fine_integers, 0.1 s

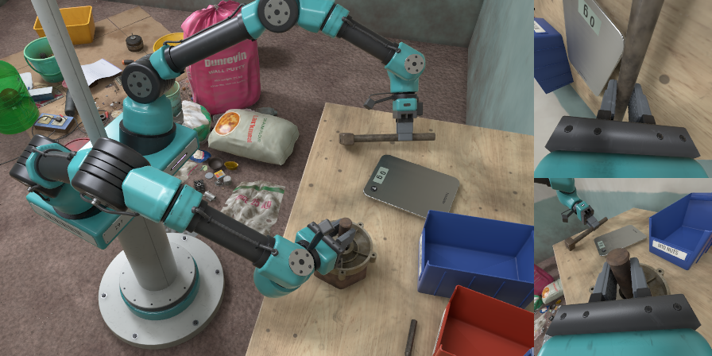R 781 -43 137, 34 93 -14, 94 -35 0, 24. L 777 397 53, 35 -57 -75, -28 70 -66, 21. Camera 966 -640 1016, -35 56 -75, 86 50 -3
78064,-4263,13716,-15854,-11041,-13762,2398,77698,39693,5326,-5761,26694,-9839,2087

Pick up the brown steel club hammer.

78057,-4254,13719,-15864,-11050,-13756,0,77059,39775,7535,-5799,26520,-10530,0
